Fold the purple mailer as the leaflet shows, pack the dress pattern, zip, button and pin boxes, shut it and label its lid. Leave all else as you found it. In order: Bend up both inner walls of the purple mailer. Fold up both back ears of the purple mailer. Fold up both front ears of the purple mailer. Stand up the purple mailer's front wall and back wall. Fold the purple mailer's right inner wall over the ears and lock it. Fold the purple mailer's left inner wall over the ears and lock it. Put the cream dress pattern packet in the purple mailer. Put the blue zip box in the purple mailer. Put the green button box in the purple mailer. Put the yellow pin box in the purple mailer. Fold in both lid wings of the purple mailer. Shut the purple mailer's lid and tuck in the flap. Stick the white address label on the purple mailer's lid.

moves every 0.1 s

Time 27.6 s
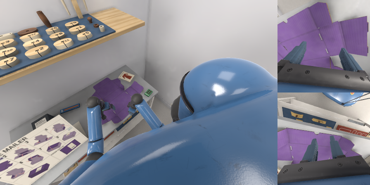C557 R487686323479598503471497404036e552650265 L438684328511598516403514482094e447648243 E466557

R490505468511473498500 L471500521498531506500
R482510472511472498500 L473502523497531506500
R477513474511472497500 L474504525497530506500
R474513475511473497500 L474506526498530506500
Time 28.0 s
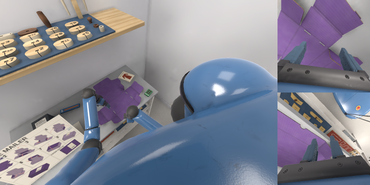C557 R480690310480597512514515402036e561649266 L425685338508599507404506529094e441641258 E466557

R473513476511473498500 L474506526498531506500
R474513476511472498500 L475506525498530506500
R475513475511472498500 L480513521498525505500
R476514477511475498500 L484522517499519504500
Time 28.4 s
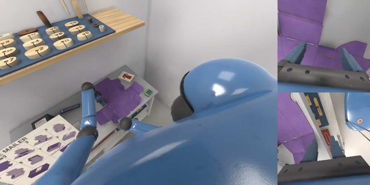C557 R469696299477595521553530421036e561650273 L415689348502600500426501567094e436631271 E466557

R481516490507484499500 L490526510500510502500
R487517502 L496525504
R494511505 L500516501
hold
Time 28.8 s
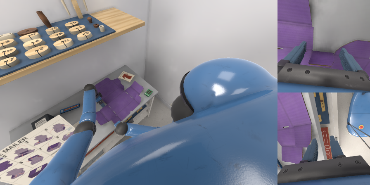C557 R463702297475594523564534432036e557650275 L412699351500600500432500573094e434627276 E466557

hold
hold
hold
hold
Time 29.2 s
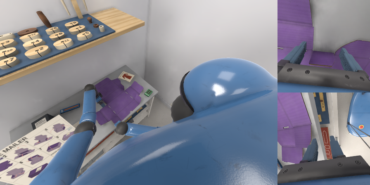C557 R463702297474594523564534431036e557650275 L412699351500600500432500573094e434627276 E466557

R509486505498506500509 L500478497500498500460
R519473512495512501500 L504459493500493500460
R526474523493519502500 L518467485502482499460
R530481533491525502500 L531484478503471499460
